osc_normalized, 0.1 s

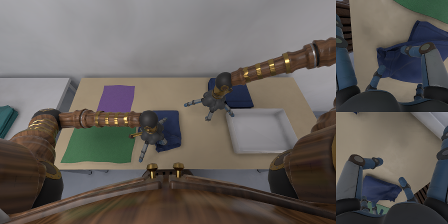R 495 -268 950, 0 0 -100, -96 28 1, 72, tips 0 -47 179, 145 0 158, 0 44 178, -145 0 158. L 344 72 895, 0 0 -100, 51 86 0, 70, tips 0 47 178, 146 0 158, 0 -43 178, -145 0 158. Base. Camera 101 -3 1705, 47 -1 -88, -3 -100 0

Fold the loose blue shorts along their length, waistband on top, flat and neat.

[0.010, -0.003, 0.001, 0.001, -0.003, 0.007, 0.31, 0.000, 0.008, -0.003, 0.000, 0.000, 0.000, 0.000, 0.000, 0.000, 0.000, 0.000, 0.000, 0.001, -0.007, -0.015, 0.000, 0.000, 0.000, 0.41, 0.000, 0.057, 0.032, 0.038, 0.000, -0.028, 0.000, -0.084, 0.046, -0.037, 0.000, -0.030, 0.000, 0.000, 0.000]
